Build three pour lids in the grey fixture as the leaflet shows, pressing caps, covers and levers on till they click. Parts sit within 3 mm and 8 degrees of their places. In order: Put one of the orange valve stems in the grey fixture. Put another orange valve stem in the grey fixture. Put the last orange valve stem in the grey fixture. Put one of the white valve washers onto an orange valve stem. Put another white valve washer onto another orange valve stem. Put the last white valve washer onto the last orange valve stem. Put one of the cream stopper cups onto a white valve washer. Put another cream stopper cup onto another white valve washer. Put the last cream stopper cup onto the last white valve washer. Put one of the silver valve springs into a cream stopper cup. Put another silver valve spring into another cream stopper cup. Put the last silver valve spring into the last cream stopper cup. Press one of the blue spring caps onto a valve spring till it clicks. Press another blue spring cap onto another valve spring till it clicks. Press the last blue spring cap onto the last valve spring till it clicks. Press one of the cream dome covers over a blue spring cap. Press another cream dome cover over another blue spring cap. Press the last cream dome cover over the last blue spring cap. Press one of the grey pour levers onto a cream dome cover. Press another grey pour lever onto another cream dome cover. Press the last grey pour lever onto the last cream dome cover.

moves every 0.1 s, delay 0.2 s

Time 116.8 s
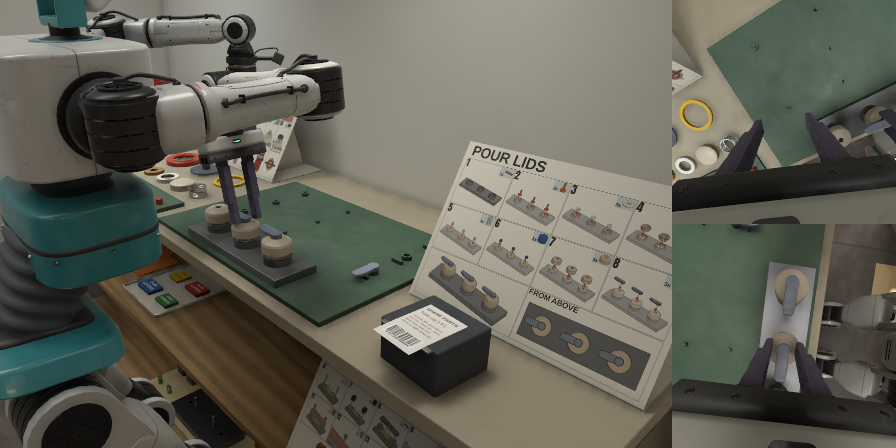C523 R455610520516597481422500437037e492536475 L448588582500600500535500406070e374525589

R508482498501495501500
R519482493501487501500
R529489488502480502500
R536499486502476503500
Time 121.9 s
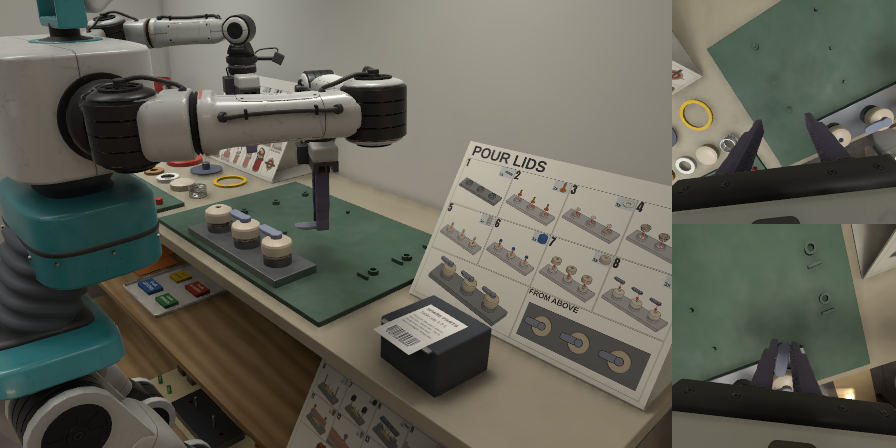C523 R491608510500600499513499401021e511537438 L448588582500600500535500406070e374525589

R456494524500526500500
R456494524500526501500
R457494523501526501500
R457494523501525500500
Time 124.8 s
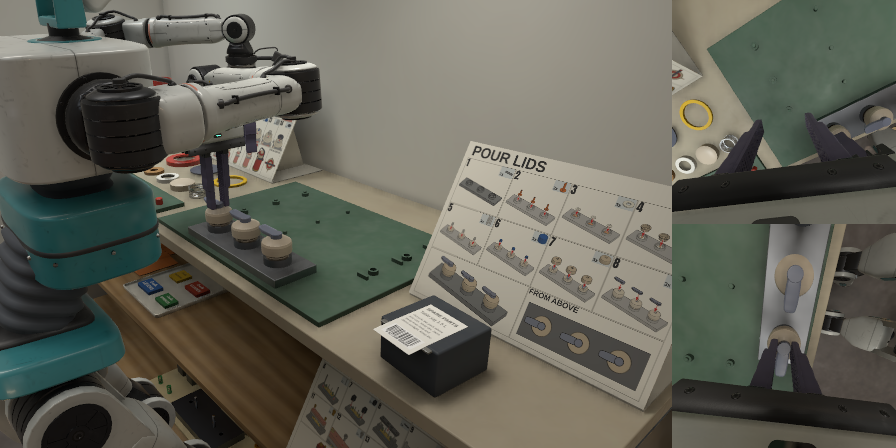C523 R436610542500600500423500436021e483538483 L448588581500600500535500406070e374525589

hold
hold
R500500500
hold
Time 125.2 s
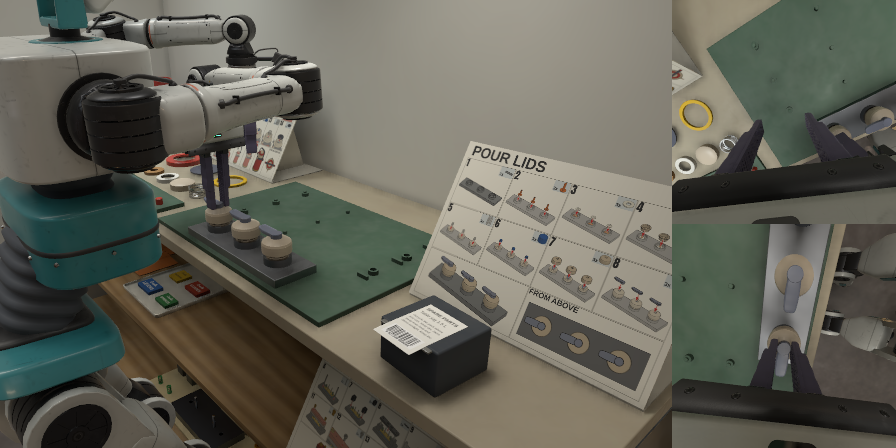C523 R436610542500600500423500436021e483538483 L448588582500600500535500406070e373525589

R500500500500500500512
hold
hold
hold
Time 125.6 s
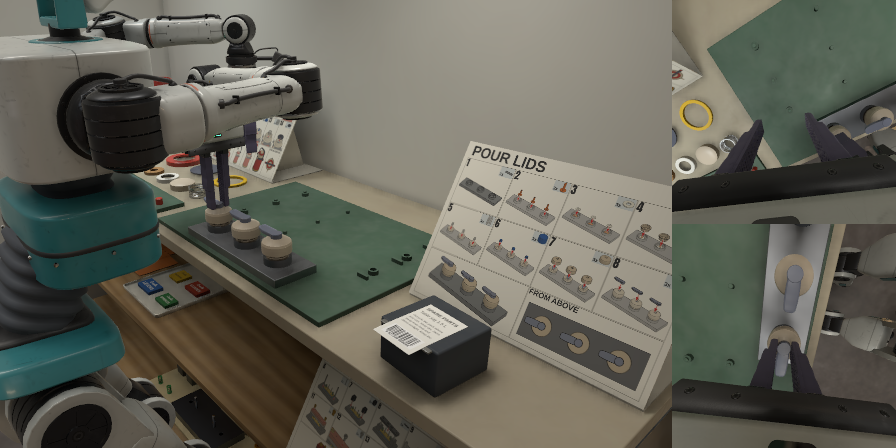C523 R436610542500600500423500436022e483538483 L448588582500600500535500406070e373525589

R500499500
R500493500
R502485499
R507479494
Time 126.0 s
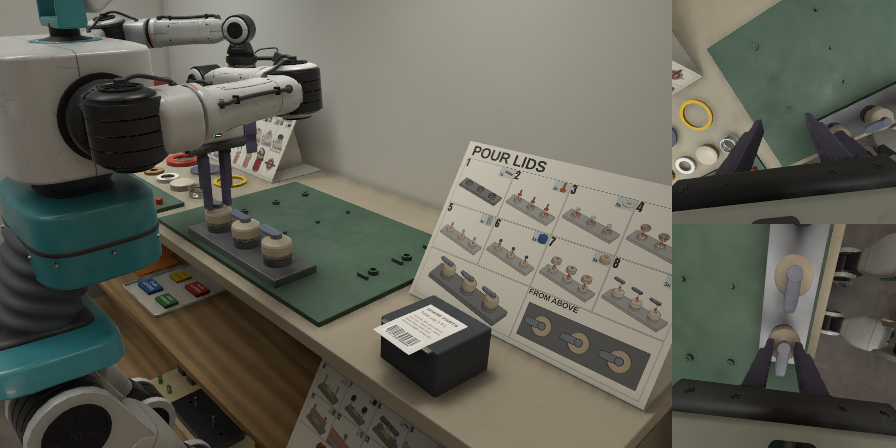C523 R436610542500600500423500436033e483538483 L448588582500600500535500406070e374525589

R513475489
R521472483
R525470479
R527470478499500500500
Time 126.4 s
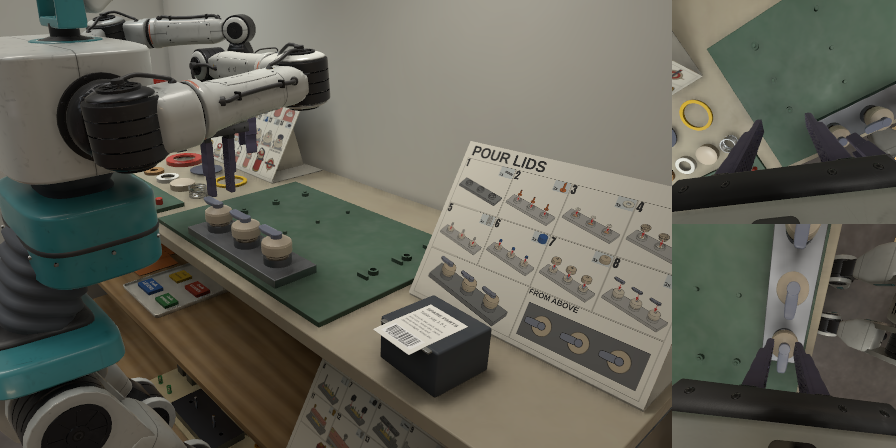C523 R440600538500600501423500436033e487533481 L448588582500600500535500406070e374525589

R526471478
R524474480
R521479483
R515485488
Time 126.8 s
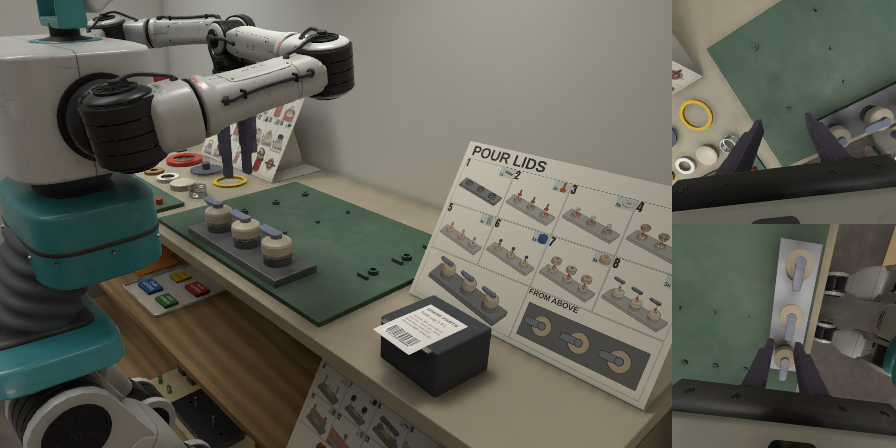C523 R452587529500600501423500436033e496527470 L448588582500600500535500406070e373525589

R510489492
R505494496
hold
hold
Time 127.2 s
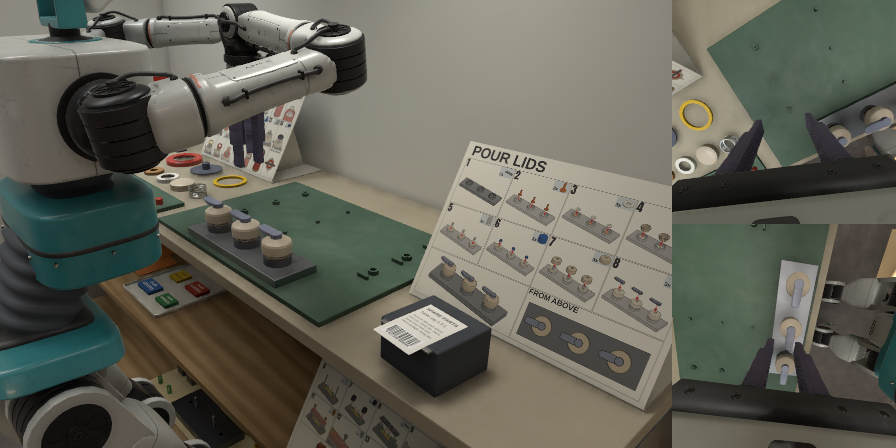C523 R458581524500600500423500436033e500524463 L448588582500600500535500406070e373525589

hold
hold
hold
hold
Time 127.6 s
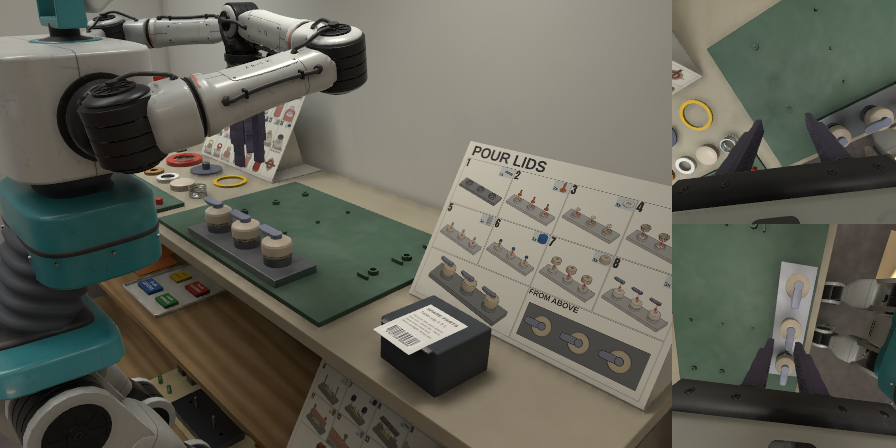C523 R458581524500600500423500436033e500523463 L448588582500600500535500406070e374525589

hold
hold
hold
hold
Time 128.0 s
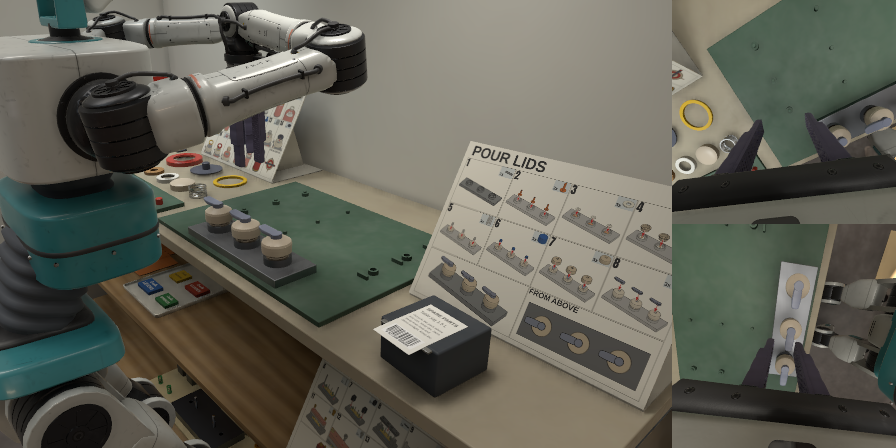C523 R458581524500600500423500436033e500523463 L448588582500600500535500406070e374525589

hold
hold
hold
hold
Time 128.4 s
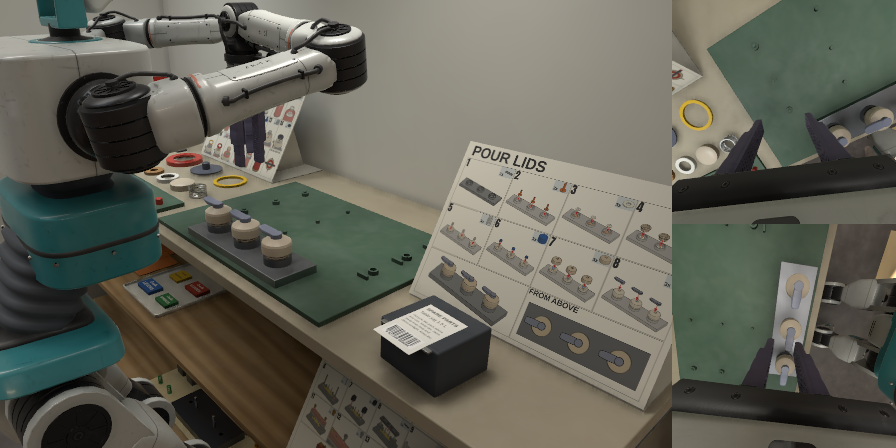C523 R458581524500600500423500436033e500523463 L448588582500600500535500406070e374525589

done
